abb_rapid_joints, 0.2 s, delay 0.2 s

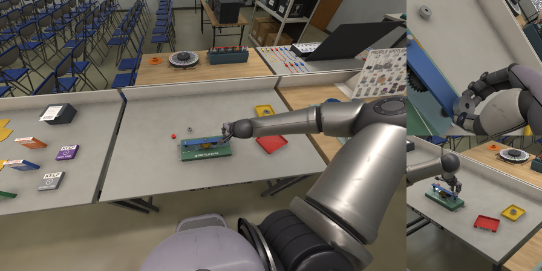R joints 130 49 25 122 47 37 -93, 479 -175 904, -1 -1 -100, 100 9 -1, 17, tips 14 24 104, 20 55 105, 6 53 104, -8 36 47. Torso joints 788. Base. Head -8 55. Camera 121 -11 1450, 57 -8 -82, -14 -99 0
MoveAbsJ [130.4,49.2,24.5,121.9,47.1,36.6,-92.5], vmax, fine, tool0;
g_MoveTo 17.2;
Set_thumb [14.1,24.3,104.1];
Set_index [20.1,54.7,105.3];
Set_middle [5.5,53.3,104.5];
Set_ring [-8.2,36.0,46.9];
Set_torso [788.0];
Set_base [0.0,0.0,0.0];
Set_head [-7.9,55.0];

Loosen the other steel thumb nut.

MoveAbsJ [134.2,49.6,18.8,120.1,49.9,22.6,-107.3], vmax, fine, tool0;
g_MoveTo 23.8;
Set_thumb [13.7,19.2,104.1];
Set_index [19.9,57.8,105.5];
Set_middle [5.6,56.7,104.4];
Set_ring [-8.1,36.0,46.8];
Set_base [-0.1,-0.2,0.0];
Set_head [-7.8,54.9];
